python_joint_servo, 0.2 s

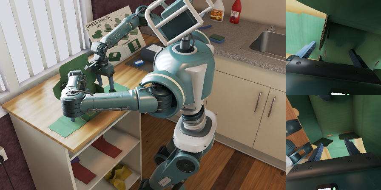R joints 108 17 -115 91 -66 72 -12, 438 -40 978, -11 3 -99, 97 -21 -11, 69. L joints 91 33 -104 93 -90 76 -133, 482 140 915, 1 0 -100, -21 -98 0, 109. Torso joints 416. Base. Camera -248 1047 1832, 33 -74 -59, -92 -40 -1
right.servo_j([1.877, 0.299, -2.000, 1.596, -1.147, 1.259, -0.215])
right.gripper.move(0.069)
left.servo_j([1.584, 0.581, -1.811, 1.625, -1.577, 1.332, -2.314])
left.gripper.move(0.109)
torso.move(0.416)
base.move(0.000, 0.000, 0.000)

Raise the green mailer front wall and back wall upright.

right.servo_j([1.860, 0.284, -2.034, 1.597, -1.202, 1.217, -0.190])
right.gripper.move(0.064)
left.servo_j([1.561, 0.565, -1.830, 1.601, -1.589, 1.322, -2.311])
left.gripper.move(0.110)
torso.move(0.414)
